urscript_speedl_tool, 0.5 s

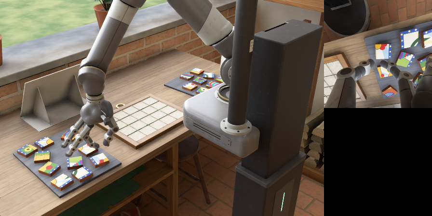R -237 828 1210, 0 100 0, -89 0 -45, 14, tips 0 -21 176, 30 124 157, 0 16 178, -30 124 157. Base. Camera 906, -1 49 87, 100 2 0

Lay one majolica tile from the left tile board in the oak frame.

speedl(in_tool([0.000, 0.000, 0.000, 0.00, 0.00, 0.00]), a=5)
rq_move(255)
set_thumb([0.000, 0.011, 0.000])
set_index([0.000, 0.000, 0.000])
set_middle([0.000, -0.015, 0.000])
set_ring([0.000, 0.000, 0.000])
set_base([0.000, 0.000, 0.000])
